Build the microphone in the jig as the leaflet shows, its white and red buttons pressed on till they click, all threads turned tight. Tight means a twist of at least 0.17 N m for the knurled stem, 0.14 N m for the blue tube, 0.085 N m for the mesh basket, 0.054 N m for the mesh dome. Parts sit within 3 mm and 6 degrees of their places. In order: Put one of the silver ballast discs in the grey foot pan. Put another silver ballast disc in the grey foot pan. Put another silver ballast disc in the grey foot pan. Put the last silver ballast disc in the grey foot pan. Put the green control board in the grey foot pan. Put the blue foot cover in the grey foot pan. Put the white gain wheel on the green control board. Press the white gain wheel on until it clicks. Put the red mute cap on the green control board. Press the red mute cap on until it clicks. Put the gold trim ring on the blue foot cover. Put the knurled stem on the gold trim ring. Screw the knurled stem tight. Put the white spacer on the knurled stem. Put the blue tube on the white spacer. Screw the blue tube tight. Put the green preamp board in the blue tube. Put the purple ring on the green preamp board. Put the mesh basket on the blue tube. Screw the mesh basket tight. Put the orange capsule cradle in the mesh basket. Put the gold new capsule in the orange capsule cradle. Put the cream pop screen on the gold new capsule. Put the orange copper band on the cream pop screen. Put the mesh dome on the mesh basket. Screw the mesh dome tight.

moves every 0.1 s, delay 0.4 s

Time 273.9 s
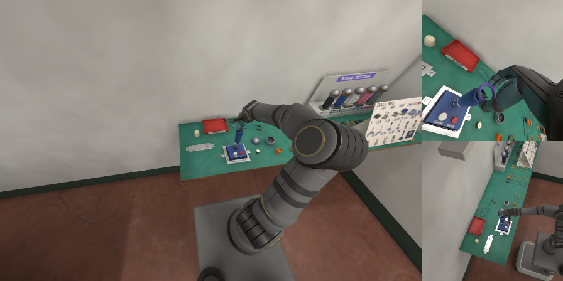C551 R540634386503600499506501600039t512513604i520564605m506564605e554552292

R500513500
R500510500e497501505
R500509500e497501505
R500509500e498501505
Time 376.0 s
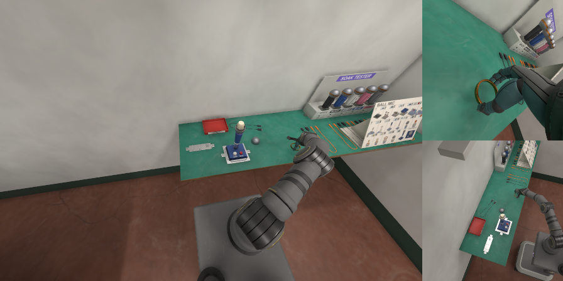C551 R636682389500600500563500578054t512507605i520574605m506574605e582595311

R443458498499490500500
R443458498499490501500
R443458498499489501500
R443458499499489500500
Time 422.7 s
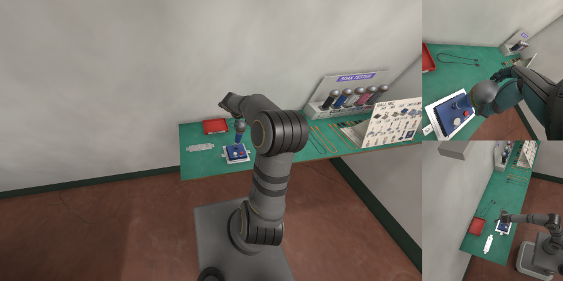C551 R541632387500600499573500568066t513500604i520578605m506579606e535551297

R500499501500465500500
R501500501500467500500
R500500502500467500500
R500500502500467501500
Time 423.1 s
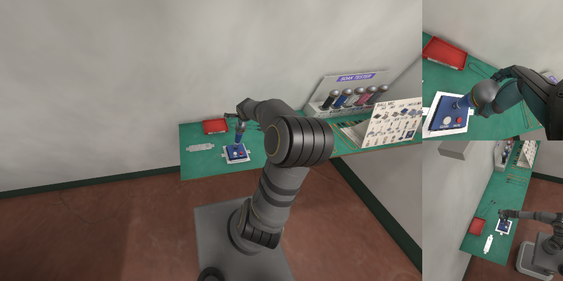C551 R540632386500600499523501597066t513500604i520578605m506579606e540549291

R501499501501465501500
R501499500501462501500
R501498500501456500500e554534511
R501499501500450500500
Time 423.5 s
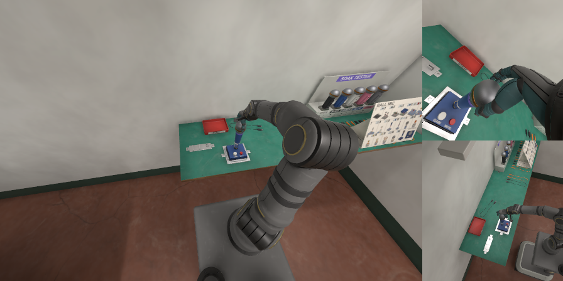C551 R540632387500600499481501598066t513500604i520578605m506579606e551551291

R501500501500446500500
R501501500500444500500
R500501500500448500500
R500501499500453500500
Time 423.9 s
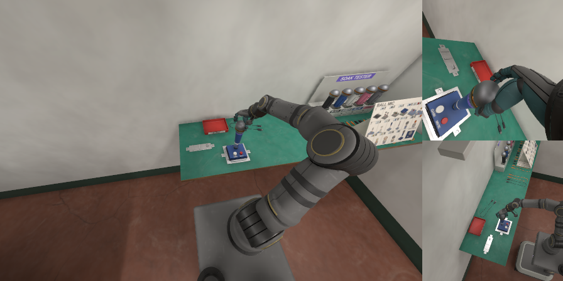C551 R540631387500600500433500574066t513500604i520578605m506579606e570562295

R500501499500464500500
R500500499499474500500
R500500499499486500500
R499500500500494500500
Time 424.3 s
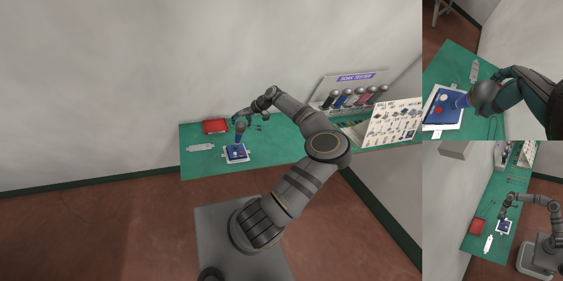C551 R540631387500600500401500516066t513500604i520578605m506579606e576578308

R500500500
hold
hold
Rt499506500i500496500m500496500
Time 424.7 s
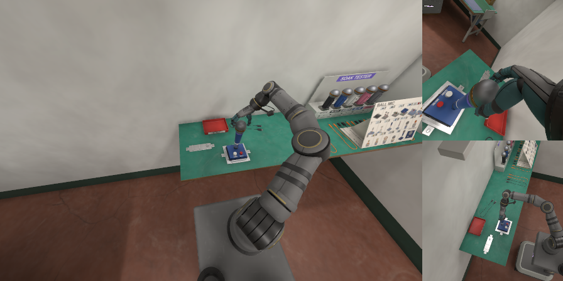C551 R540632386499600500400499492066t513500604i520578605m506579606e573582314

R500500500500499500500
Ri500496500m500496500
Rt500505500i500496500m500495500
Rt500505500i500496500m500495500
Rt501500500i500496500m500495500
R500499500500507500500t500501500i499500500m500499499
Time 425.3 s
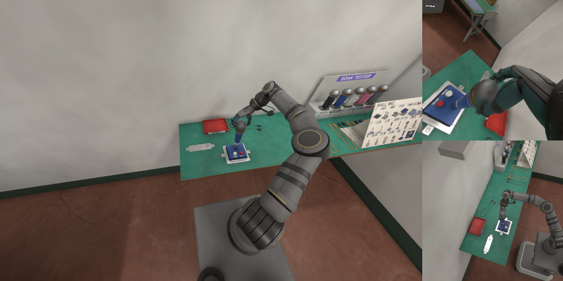C551 R540632386499600500400499491058t513504604i520575605m506575606e573582314

R500499500500517500500t500506500i499499500m500498499
R500499500500531500500m500499499
R500499500500541500500i500498500m500498500
R499499500500551500500
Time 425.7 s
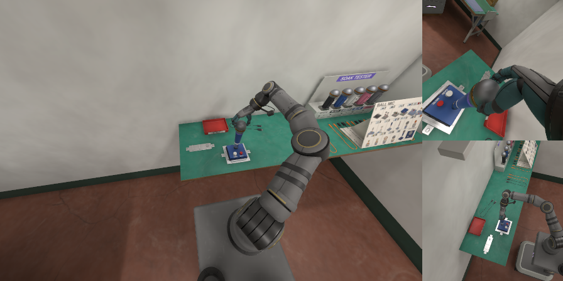C551 R540632386499600500400499491054t513505604i520572605m505572606e573582313

R499500501500556500500
R500500501500557500500
R500500501500554501500
R500500501500548500500
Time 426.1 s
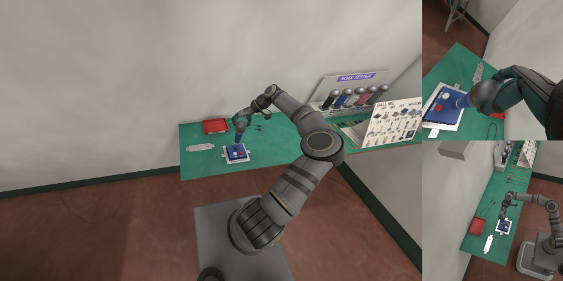C551 R540632386500600500405500532054t513506604i520572605m506572605e575572302

R500500501500541500500
R500500501500536500500
R500500501500532500500
R500500501500531500500
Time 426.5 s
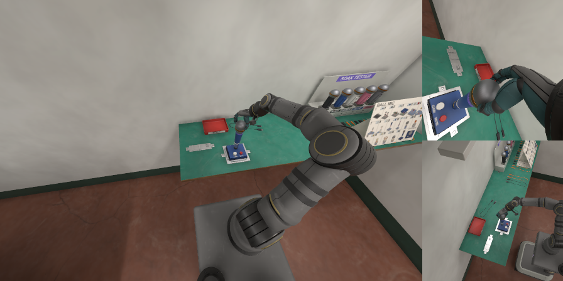C551 R540632387500600499449500586053t512506604i520572605m505572605e562555293

R500499501500531500500
R500499500500533500500
R501499500500536500500
R501500501500541499500
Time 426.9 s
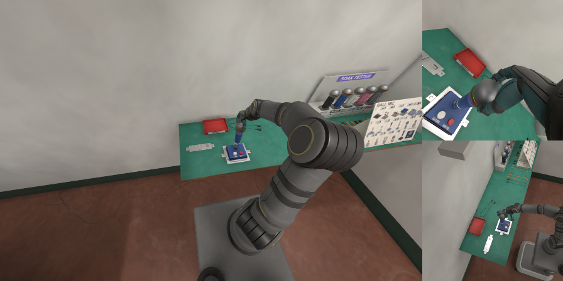C551 R540632387500600499493501600053t512506604i520572605m505572605e546549291

R501500501500546499500
R501499501501548499500e491509521
R501500501500547499500
R501500501500539499500
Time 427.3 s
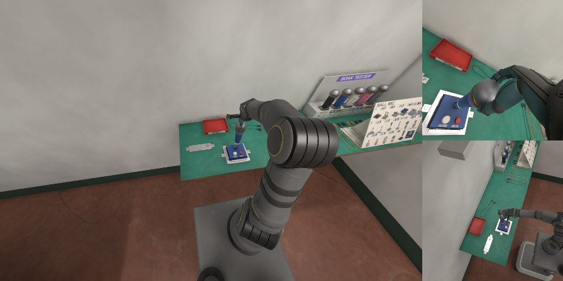C551 R540632386499600499536501593053t512506604i520572605m505572605e537549292

R500500500500528499500
R501499500500516499500
hold
R501500500
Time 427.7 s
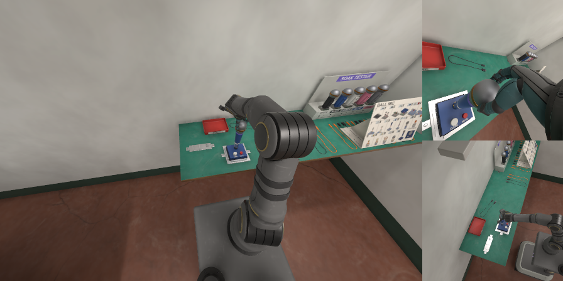C551 R541631387499600500582501557053t512506604i520572605m505572605e534552300

hold
hold
Rt502508500i500497500m499496499
hold
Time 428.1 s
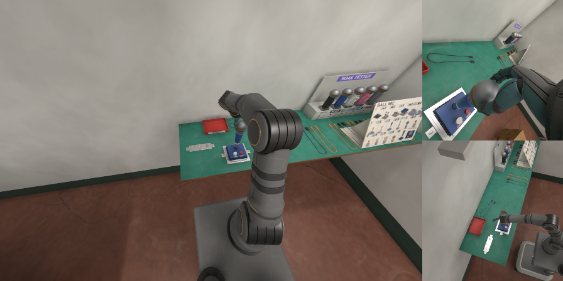C551 R541632386500600500592500540053t512506604i520572605m506572605e533554303

Rt502509500i500496500
R501499500500501500500m500496500
R501499500500508500500
R501500500500515500500
R501500501500520500500
R500500501500521500500
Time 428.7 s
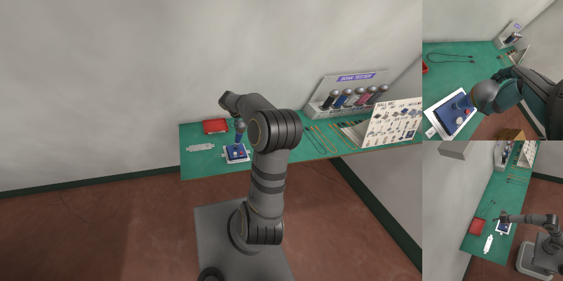C551 R541632386500600500591500540052t512506604i521572605m505572605e533554303

R501500500500522500500
R501500500500521500500
R501500500500514500500
hold
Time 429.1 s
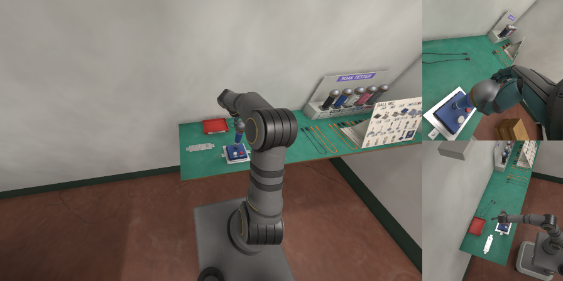C551 R541632386500600500597500523052t512506604i521572605m505572606e532557307

Rt505509500i498497500
hold
hold
R500500500500508500500
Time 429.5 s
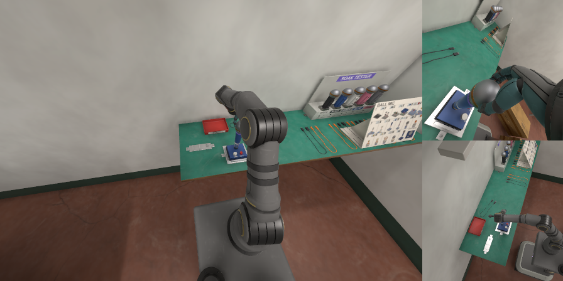C551 R541632386500600500600500501052t511507604i521571605m505572606e530559311

R500500500500516500500
R500501500500521500500
R501501500500521500500
R501501501500515500500
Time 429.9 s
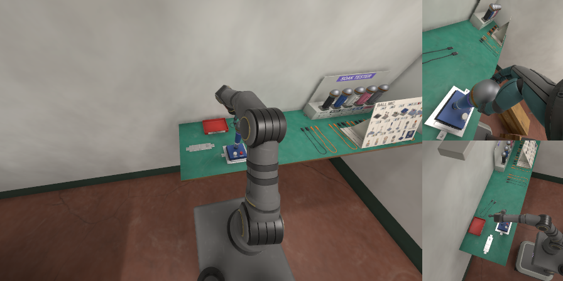C551 R541632386500600500600500498052t511506604i520572605m505572606e530560311

R501500501
hold
Rt507508500
hold
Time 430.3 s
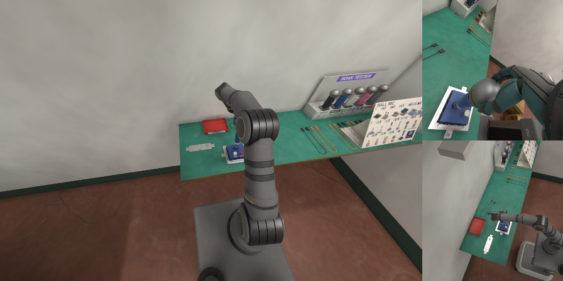C551 R541632386500600500597500474052t511507604i520572605m505571606e529564316

Rt505506500m500498500
Rt501502500i500499500m500499500
Rt499500500i500501500m500501500
Rt500499500i500502500m500502500
Rt501498500i500502500m500502500
Rt501498500i500503500m500503500
Rt501495500i500505500m500505500
Rt502496500i500504500
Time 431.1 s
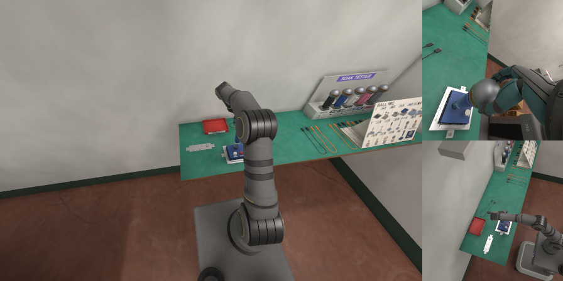C551 R541632386500600500596500472054t509505604i520573605m505572606e529565317

hold
hold
Rt501500500
hold
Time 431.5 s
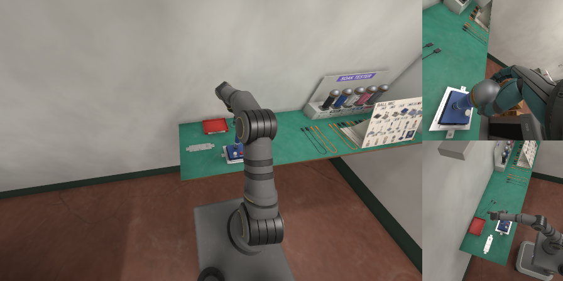C551 R541632386500600500596500472063t511501604i520577606m505577606e529565317

hold
R501492500t501495500i500505500m500506500
R500483500t501489499i500508500m500511500
R499472499i500508500m500511500
R496468497500499500500i500506499
R487474493500492500500
R477484488500484500500
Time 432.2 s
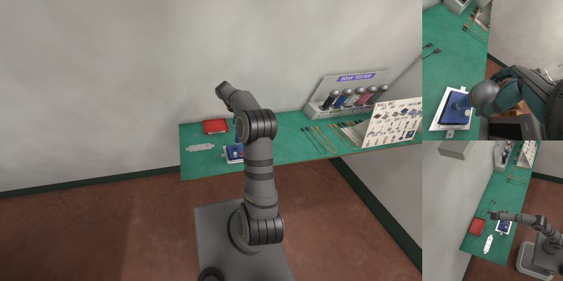C551 R541629386500600500596500472074t513496604i520583606m505583606e529564316

R467491484500477500500
R462493481500472500500
R458494479500470500500
R457494478500470500500
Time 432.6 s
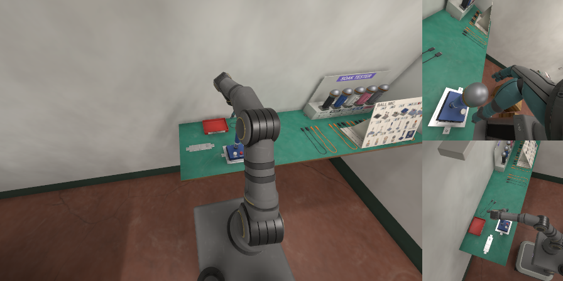C551 R536620384500600500598500481080t513490603i520589605m505590606e528560311

R460494480500472500500
R465495483499476500500
R474496487499482500500
R483497491500487500500
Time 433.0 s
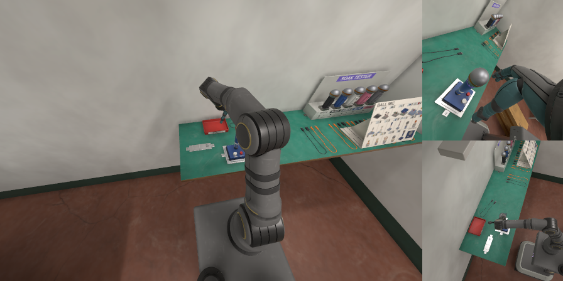C551 R521618377500600501598500518080t513490603i520589604m505590606e526552299

R491498496500493501500
hold
R500500500
hold
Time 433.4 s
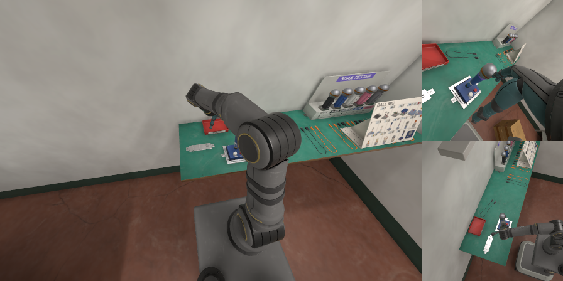C551 R510616371500600500590499543080t513490603i520589604m505590606e526549292

hold
hold
hold
hold
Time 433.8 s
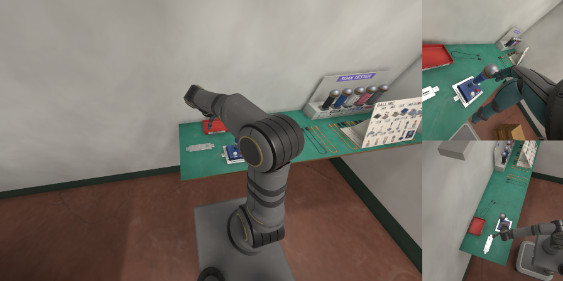C551 R509616370500600500589500545080t513490603i520589604m505590606e526549291

hold
hold
hold
hold
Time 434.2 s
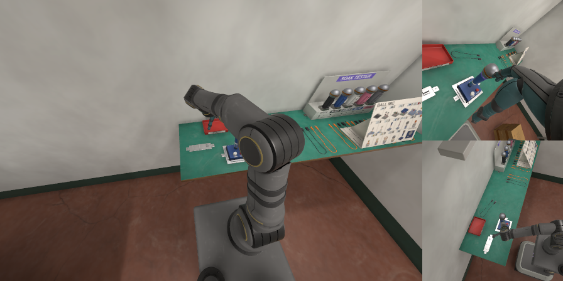C551 R509616370500600500589500545080t513490603i520589604m505590606e526549291

hold
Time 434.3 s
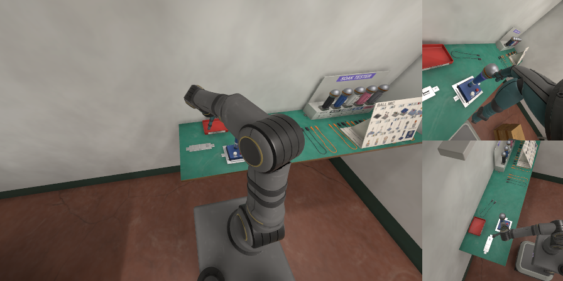C551 R509616370500600500589500545080t513490603i520589604m505590606e526549291

hold
hold
hold
hold
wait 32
done
